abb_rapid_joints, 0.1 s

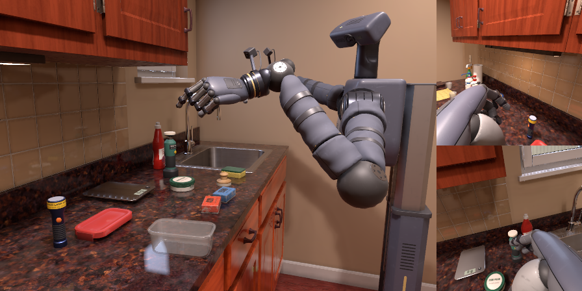R joints 104 32 -77 127 -129 91 -44, 502 -2 1266, 43 60 -68, 86 -49 11, 96, tips 15 -12 123, 21 106 124, 4 106 125, -13 107 122, -28 104 102. L joints -1 66 38 133 36 -85 89, 472 480 1265, 77 -8 -63, -37 -86 -35, 41, tips 15 -8 124, 16 -85 125, 6 -43 74, -10 -40 66, -21 -39 60. Torso joints 747. Camera 151 1235 1329, 31 -93 -19, -95 -32 0
T_ROB_R: MoveAbsJ [103.9,31.5,-76.6,126.8,-129.1,91.4,-43.7], vmax, fine, tool0;
T_ROB_R: g_MoveTo 96.0;
T_ROB_R: Set_thumb [14.9,-12.0,123.1];
T_ROB_R: Set_index [21.1,105.6,124.3];
T_ROB_R: Set_middle [3.9,106.3,125.3];
T_ROB_R: Set_ring [-12.6,106.7,121.6];
T_ROB_R: Set_little [-28.2,104.3,102.2];
T_ROB_L: MoveAbsJ [-0.6,66.5,38.5,132.8,36.0,-85.0,88.7], vmax, fine, tool0;
T_ROB_L: g_MoveTo 41.0;
T_ROB_L: Set_thumb [15.3,-7.9,124.3];
T_ROB_L: Set_index [15.5,-84.6,125.2];
T_ROB_L: Set_middle [6.0,-43.3,74.0];
T_ROB_L: Set_ring [-9.8,-40.1,66.2];
T_ROB_L: Set_little [-21.5,-39.1,59.7];
Set_torso [746.9];

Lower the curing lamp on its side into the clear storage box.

T_ROB_R: MoveAbsJ [103.8,31.5,-76.6,126.9,-129.1,91.4,-43.7], vmax, fine, tool0;
T_ROB_L: MoveAbsJ [-0.6,66.6,30.0,126.7,29.0,-77.6,95.7], vmax, fine, tool0;
T_ROB_L: g_MoveTo 33.1;
T_ROB_L: Set_thumb [15.3,-11.9,124.3];
T_ROB_L: Set_index [15.5,-80.6,125.2];
T_ROB_L: Set_middle [6.0,-43.3,75.0];
T_ROB_L: Set_ring [-10.8,-40.1,66.2];
T_ROB_L: Set_little [-20.5,-39.1,59.7];
